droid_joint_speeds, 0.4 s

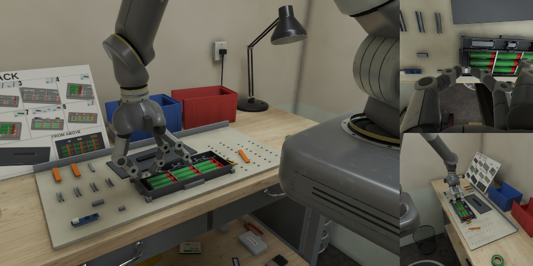R joints -54 36 -30 116 13 42 95, 481 218 81, 0 -6 -100, -12 -99 5, 17, tips 0 -21 176, 30 111 168, 0 19 178, -30 103 172. Torso joints 835. Base. Camera -79 515 436, 71 -59 -39, -64 -77 1

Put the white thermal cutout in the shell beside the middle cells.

[0.56, 0.03, 0.04, 0.06, 0.07, -0.14, -0.52, 0.99, 0.000, 0.000, 0.000, 0.000, -0.012, 0.006, 0.000, 0.000, 0.000, 0.000, 0.000, 0.000, 0.000, 0.000, 0.000, 0.000]
